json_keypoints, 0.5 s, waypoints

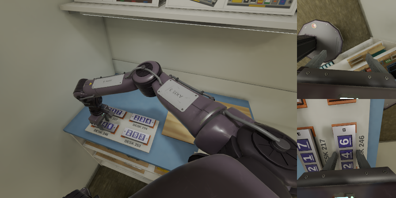R 579 -46 35, 0 0 -100, -60 80 0, 51. L 241 122 29, 7 9 -99, 99 7 7, 110. Base. Head -34 46. Camera 118 -45 643, 57 -39 -72, -57 -82 0
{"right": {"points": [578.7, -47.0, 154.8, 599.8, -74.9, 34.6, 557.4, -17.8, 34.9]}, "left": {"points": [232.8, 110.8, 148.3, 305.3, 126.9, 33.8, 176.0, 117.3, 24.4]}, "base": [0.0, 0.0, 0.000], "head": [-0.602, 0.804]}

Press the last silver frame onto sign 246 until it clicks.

{"right": {"points": [578.3, -47.3, 158.0, 596.3, -71.6, 37.9, 559.6, -22.4, 38.1]}, "left": {"points": [232.7, 110.5, 148.9, 305.2, 126.7, 34.4, 175.9, 117.2, 25.0]}, "base": [0.1, 0.0, 0.000]}
